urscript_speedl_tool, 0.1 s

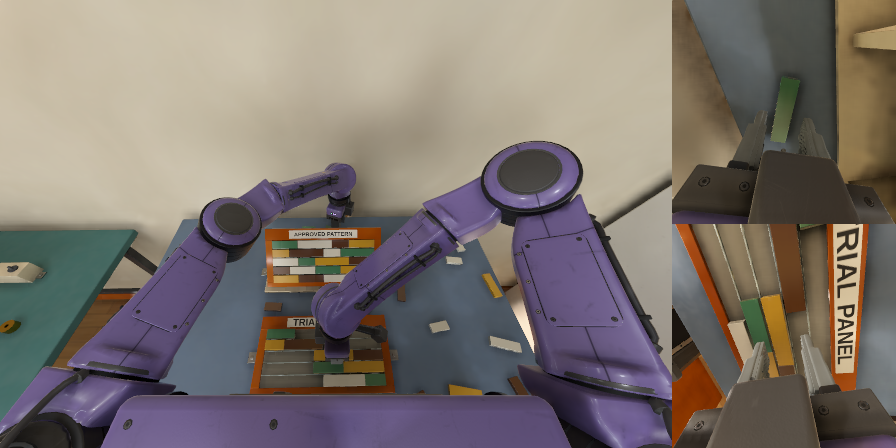R 2 618 100, 0 99 -14, -1 14 99, 40. L 10 615 484, 0 100 0, -35 0 -94, 40. Base. Head 0 52. Camera 665, 0 78 62, 100 0 0

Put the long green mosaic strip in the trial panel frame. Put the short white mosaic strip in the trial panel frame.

speedl(in_tool([-0.176, 0.116, -0.050, -0.05, 0.00, 0.05]), a=5) # right
rq_move(146) # right
speedl(in_tool([0.000, 0.000, 0.000, 0.00, 0.00, 0.00]), a=5) # left
rq_move(146) # left
set_base([0.000, 0.000, 0.00])
set_head([0.00, 0.00])
